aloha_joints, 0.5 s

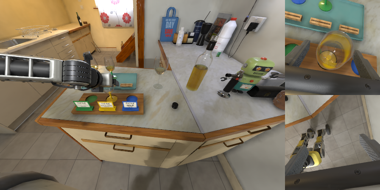R joints 4 136 24 92 -40 109 -161, 311 -346 402, 0 0 -100, 0 -100 0, 110. L joints 115 65 -121 136 -135 73 91, 453 263 123, 70 14 -70, 19 -98 0, 93. Torso joints 479. Base. Head 12 44. Camera 121 17 407, 71 15 -69, 20 -98 0
[2.005, 1.143, -2.103, 2.366, -2.355, 1.273, 1.585, 0.84, 0.067, 2.376, 0.417, 1.600, -0.693, 1.896, -2.806, 1.00, 0.479, 0.000, 0.000, 0.000, 0.202, 0.763]

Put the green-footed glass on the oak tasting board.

[2.167, 1.150, -2.017, 2.226, -2.086, 1.276, 1.350, 0.84, 0.063, 2.379, 0.418, 1.596, -0.692, 1.896, -2.807, 1.00, 0.479, 0.000, 0.000, 0.000, 0.202, 0.762]
